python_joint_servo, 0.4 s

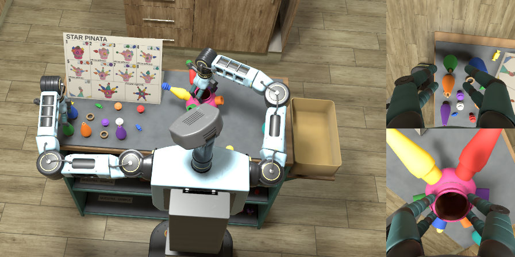R joints 111 11 -102 77 -68 87 -76, 488 4 1031, 1 0 -100, 76 -65 0, 53, tips 18 -33 130, 19 36 131, -19 36 131, -19 -33 130. L joints 115 101 -101 96 -93 104 0, 345 565 997, 0 0 -100, 100 8 0, 49, tips 19 33 131, 19 -32 131, -19 -32 131, -19 32 131. Torso joints 674. Base. Camera -635 45 2566, 53 -1 -85, 5 -100 4
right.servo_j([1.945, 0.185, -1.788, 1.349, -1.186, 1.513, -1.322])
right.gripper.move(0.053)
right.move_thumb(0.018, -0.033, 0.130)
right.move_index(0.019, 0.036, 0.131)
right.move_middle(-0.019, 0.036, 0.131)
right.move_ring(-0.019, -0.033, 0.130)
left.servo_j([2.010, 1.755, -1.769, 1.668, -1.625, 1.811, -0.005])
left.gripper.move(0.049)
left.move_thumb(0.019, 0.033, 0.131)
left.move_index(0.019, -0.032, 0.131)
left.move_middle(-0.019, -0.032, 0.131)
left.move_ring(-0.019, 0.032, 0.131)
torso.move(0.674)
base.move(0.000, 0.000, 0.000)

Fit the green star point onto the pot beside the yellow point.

right.servo_j([1.936, 0.182, -1.793, 1.348, -1.188, 1.507, -1.325])
right.gripper.move(0.039)
right.move_thumb(0.018, -0.023, 0.129)
right.move_index(0.021, 0.014, 0.127)
right.move_middle(-0.017, 0.014, 0.126)
right.move_ring(-0.017, -0.015, 0.127)
left.servo_j([1.948, 1.774, -1.835, 1.678, -1.632, 1.685, -0.010])
left.move_index(0.019, -0.032, 0.132)
